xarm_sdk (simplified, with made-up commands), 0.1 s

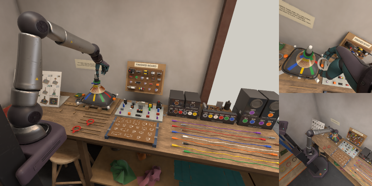R 622 -70 314, 3 17 -99, 98 -21 -1, 45, tips 15 16 124, 24 76 125, 6 76 125, -10 42 56, -22 42 51. Base. Camera -336 -544 708, 87 16 -46, 20 -98 3
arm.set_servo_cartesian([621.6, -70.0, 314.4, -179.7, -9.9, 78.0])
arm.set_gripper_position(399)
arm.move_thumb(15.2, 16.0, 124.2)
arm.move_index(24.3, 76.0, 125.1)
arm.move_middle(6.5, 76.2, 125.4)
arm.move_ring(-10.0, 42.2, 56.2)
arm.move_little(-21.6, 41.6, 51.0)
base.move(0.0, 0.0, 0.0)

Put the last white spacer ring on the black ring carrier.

arm.set_servo_cartesian([661.6, -31.9, 339.1, -179.9, -9.9, 76.0])
arm.set_gripper_position(267)
arm.move_thumb(16.1, 28.7, 122.3)
arm.move_index(22.8, 69.7, 124.3)
arm.move_middle(6.0, 70.0, 123.8)
arm.move_ring(-10.4, 41.7, 56.7)
arm.move_little(-21.0, 40.8, 51.6)
base.move(0.0, -0.1, 0.0)
